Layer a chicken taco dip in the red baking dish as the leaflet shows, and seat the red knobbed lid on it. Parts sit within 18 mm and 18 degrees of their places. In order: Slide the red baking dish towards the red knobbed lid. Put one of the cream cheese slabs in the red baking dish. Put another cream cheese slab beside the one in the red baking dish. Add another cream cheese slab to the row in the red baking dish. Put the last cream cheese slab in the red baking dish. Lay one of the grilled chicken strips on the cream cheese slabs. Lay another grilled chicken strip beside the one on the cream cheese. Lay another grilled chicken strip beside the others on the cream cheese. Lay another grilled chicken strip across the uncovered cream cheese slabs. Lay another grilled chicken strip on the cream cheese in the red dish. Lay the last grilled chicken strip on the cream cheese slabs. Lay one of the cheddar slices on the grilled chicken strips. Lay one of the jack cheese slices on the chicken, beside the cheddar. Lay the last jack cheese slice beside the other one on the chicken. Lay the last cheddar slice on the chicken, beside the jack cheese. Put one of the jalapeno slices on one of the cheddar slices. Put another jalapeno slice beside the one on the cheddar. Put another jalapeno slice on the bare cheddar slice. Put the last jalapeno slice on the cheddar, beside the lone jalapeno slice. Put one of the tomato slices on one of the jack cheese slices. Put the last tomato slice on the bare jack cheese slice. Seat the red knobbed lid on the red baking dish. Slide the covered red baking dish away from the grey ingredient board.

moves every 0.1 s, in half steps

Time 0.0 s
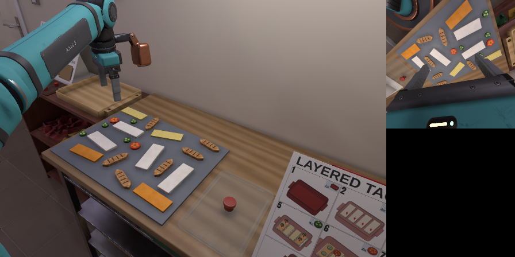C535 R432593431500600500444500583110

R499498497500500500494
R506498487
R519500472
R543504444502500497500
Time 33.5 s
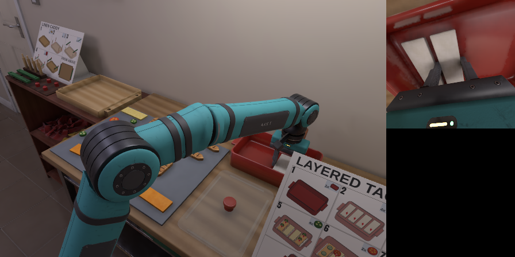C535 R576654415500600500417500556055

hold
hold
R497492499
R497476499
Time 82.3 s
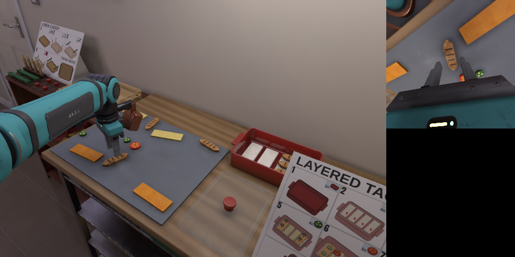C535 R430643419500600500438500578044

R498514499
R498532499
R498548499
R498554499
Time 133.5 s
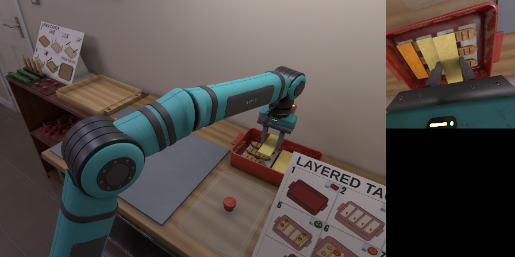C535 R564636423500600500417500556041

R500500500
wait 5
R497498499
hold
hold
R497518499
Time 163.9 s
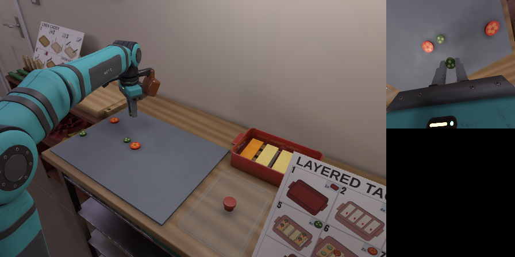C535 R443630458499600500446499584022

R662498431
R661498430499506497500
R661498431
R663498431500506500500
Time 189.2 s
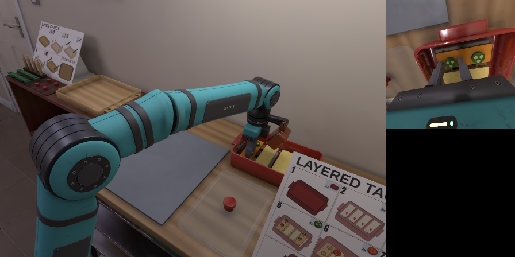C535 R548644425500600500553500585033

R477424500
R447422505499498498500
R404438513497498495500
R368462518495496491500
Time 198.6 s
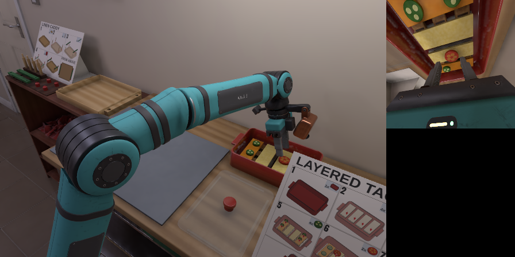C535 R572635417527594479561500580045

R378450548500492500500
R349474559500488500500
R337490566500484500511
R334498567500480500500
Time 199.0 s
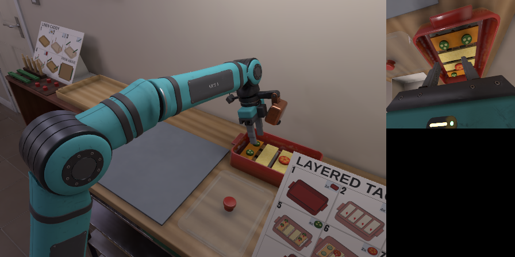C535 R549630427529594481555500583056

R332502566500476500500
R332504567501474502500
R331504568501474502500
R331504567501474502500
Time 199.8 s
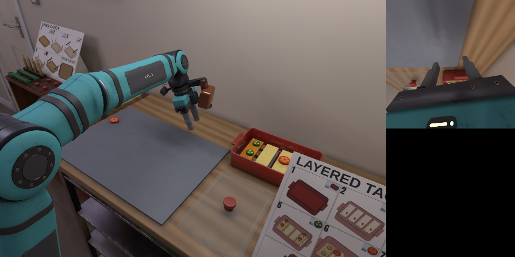C535 R495632449533594490530500595056

R331504569501474502500
R331504569501474502500
R331504566500474502500
R333504567500474502500
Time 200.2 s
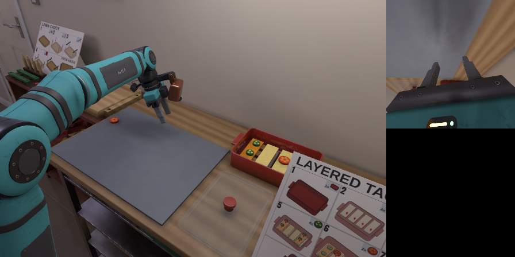C535 R468633460535594494516500599056

R331504567500474502500
R330504569500476502500
R330504569500476502500
R330506567500480502500
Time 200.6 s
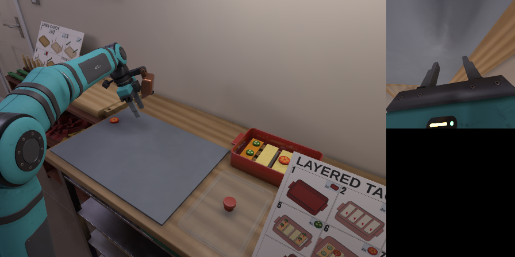C535 R441634471535594499503500600056

R335512565502482502500
R347522560
R367528553502492502500
R407534535
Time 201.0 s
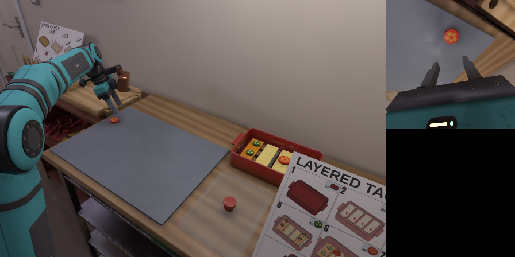C535 R417637481535594501496500600056

R443534522
R474526509
R490518504
R496508500500500500500
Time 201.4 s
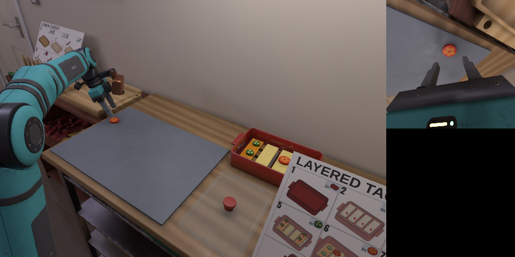C535 R413642483534594502496500600056

hold
hold
hold
R500514498
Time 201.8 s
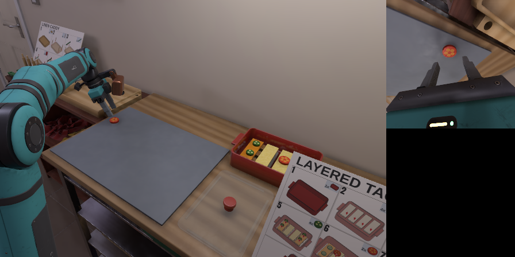C535 R412642483534594502496500600056

R500530498
R500548498
R500554498
R500544498
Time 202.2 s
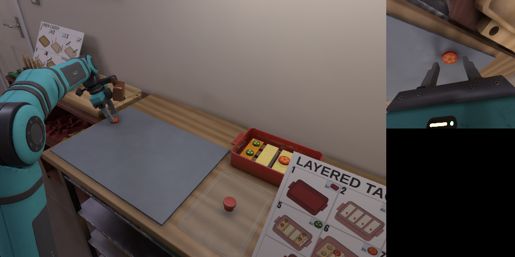C535 R413650483534594501496500600056

R500532496
hold
R498504498500500500473
R498500498
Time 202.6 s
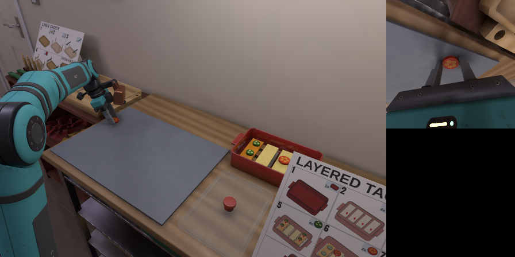C535 R413653483534594501496500600038

hold
hold
R500494498
R500476498
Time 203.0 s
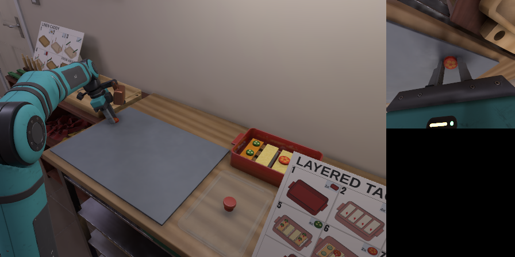C535 R412653483534594501496500600032

R502452496
R508418494
R521394489
R553392476
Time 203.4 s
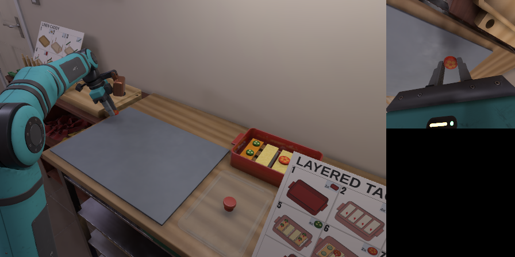C535 R414641482534594501495500600031

R588404462500502500500
R622432447500504500500
R643458440500506500500
R654478436500506500500
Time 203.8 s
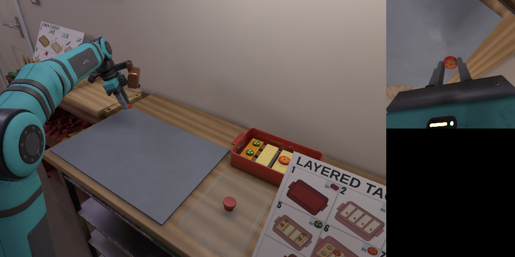C535 R434630475534594501498500600031

R658488435500508498500
R659494433500508498500
R659496434500508498500
R660496434500506498500
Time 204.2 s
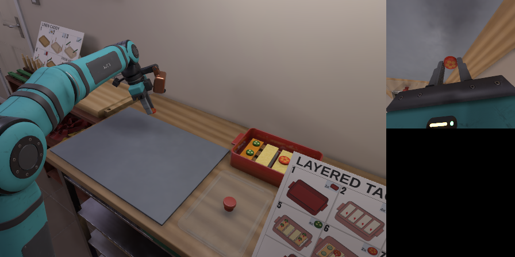C535 R459629465534594499502500600031

R659498434500508498500
R661498433500508498500
R660498433500508498500
R661496433500508498500
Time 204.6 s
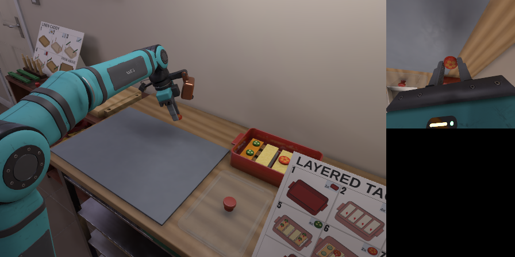C535 R485630455534594498506500600031

R661498433
R660498434500506498500
R660498434500508498500
R661496435500508498500
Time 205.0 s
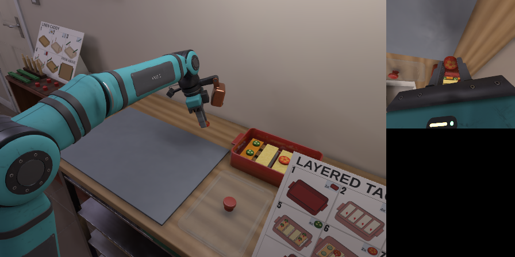C535 R507630446533594497509500600031

R661496435500508498500
R662498433500508498500
R661498433
R661500433500506498500
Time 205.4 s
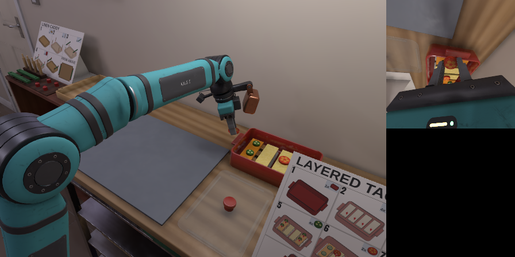C535 R537629434533594495514500599031

R659504436
R643512441500504498500
R620518452
R584524465
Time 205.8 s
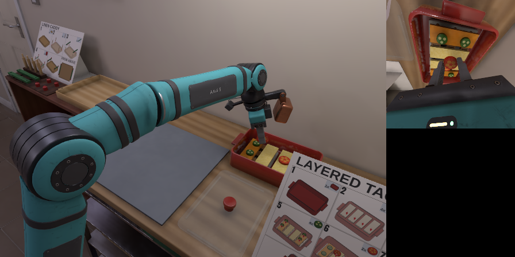C535 R559632425533594495516500599031

R550524480
R523520490
R507514495
hold
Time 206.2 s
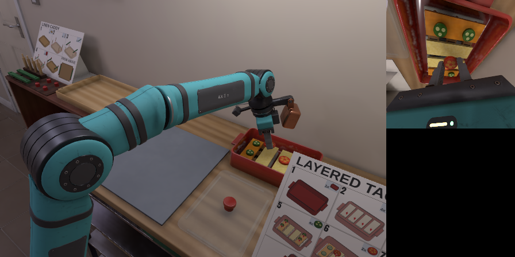C535 R563635423534594494516500599031

hold
hold
hold
R498516500
R498534500
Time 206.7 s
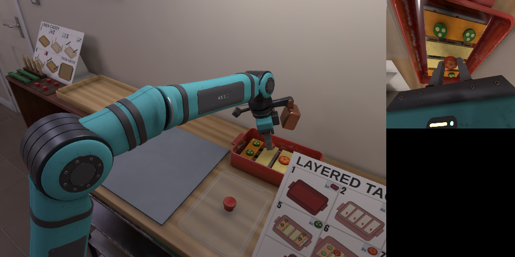C535 R563637423534594494516500599031

R498546500
R500546500
R500534498
R500524498
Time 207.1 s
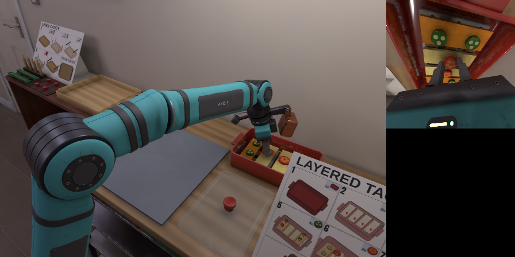C535 R563644424534594494516500599031

hold
R498504498
hold
R498498498
hold
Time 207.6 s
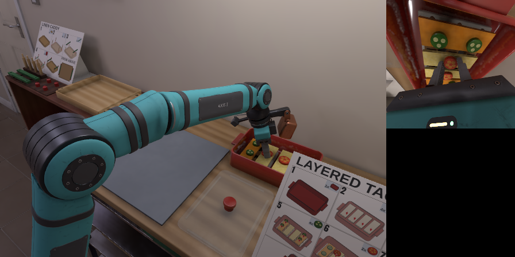C535 R563645424534594494516500599031

hold
R500498498500500500514
hold
hold
hold
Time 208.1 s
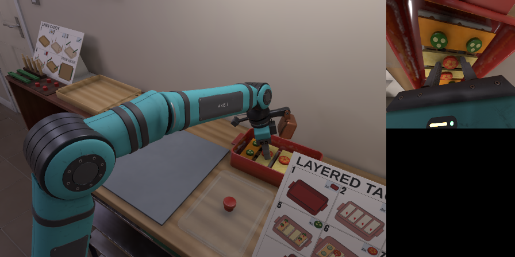C535 R563645424534594494516500599045

R498486498
R498468498
R495440495500498500500
R490416485500494502500
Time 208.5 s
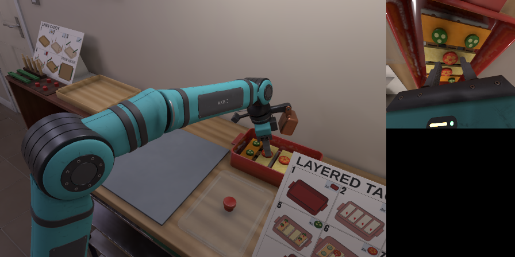C535 R563640424534594494515500599045

R472408462501480508500
R447416431502460514500
R423436401500440520500
R408460380498426526500
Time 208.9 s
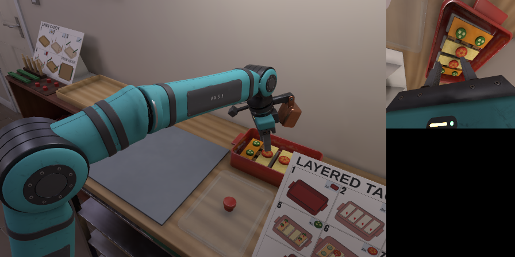C535 R555628413527596502493500600045

R401478370493418528517
R398488368492414529500
R396492365489412528500
R395494361485414527500
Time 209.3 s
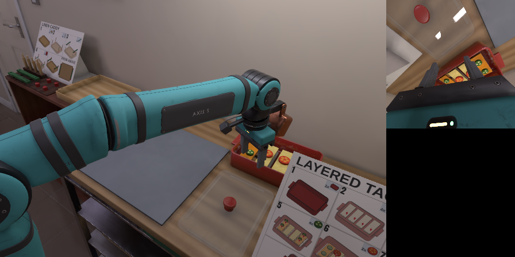C535 R539626391510599506448500585062

R403496368484426521500
R415498384487448515500
R433502409491470511500
R455506437494486506500
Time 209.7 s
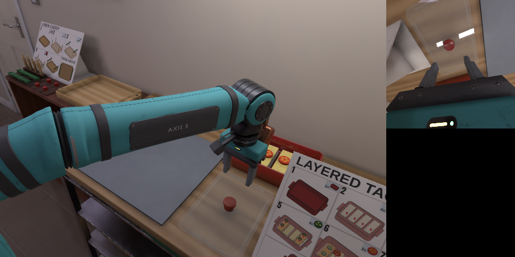C535 R526626373501600501425500566062

R474508462
R487508482
R495504491
R497502497
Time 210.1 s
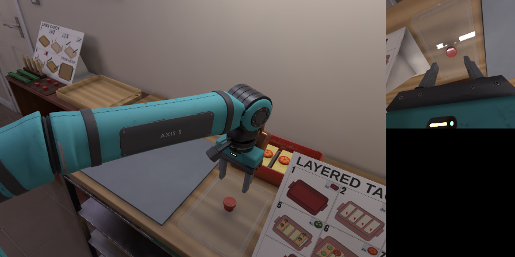C535 R524627370500600500424500565062

hold
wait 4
R497500500
hold
hold
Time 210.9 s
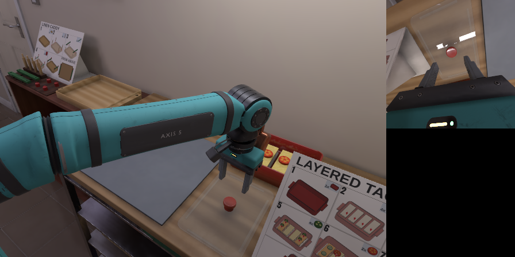C535 R524627370500600500424500566062

hold
R498518501
R497542503
R498582504
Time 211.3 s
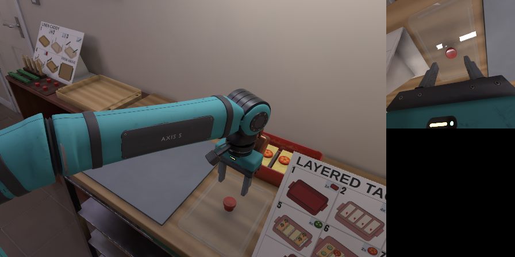C535 R524631371500600500424500566062

R500608506
R498610504
R498592501
R497562500
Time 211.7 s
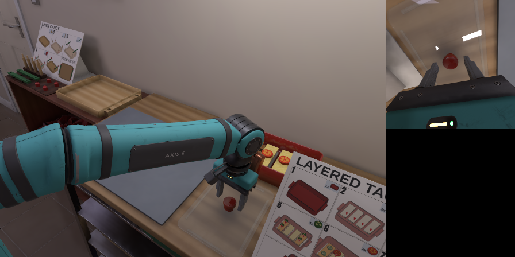C535 R524648371500600500424500566062

R499538498
hold
R499506498500500500460
R497500500500500500460
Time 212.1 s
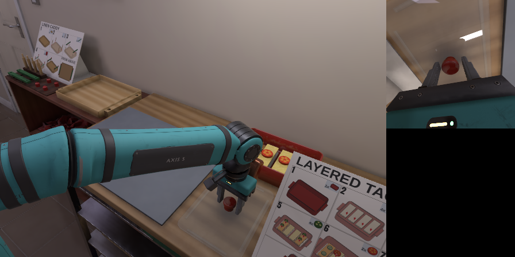C535 R524652371500600500424500566041

R497498500500500500460
R497498500500500500490
R497496500500500500490
R497482500500500500490
R497460500
R499422498
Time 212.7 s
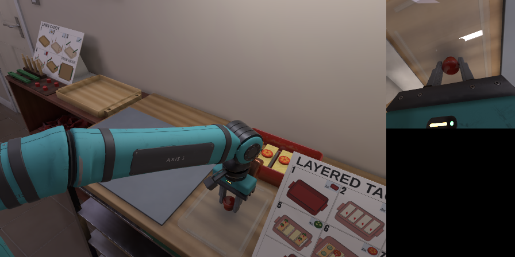C535 R524650371500600500424500566037

R498390501502502499500
R499374517502510499500
R499382538502522499500
R500412569500544500500
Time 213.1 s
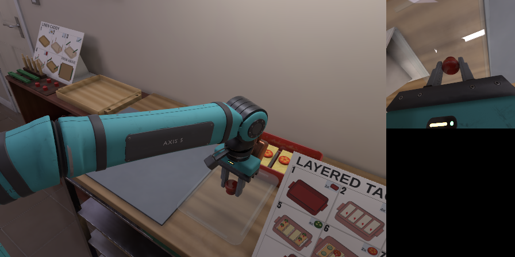C535 R524633373500600500428500569037

R504448593500562500500
R518476604500574500500
R536490602500578500500
R556494594501580498500
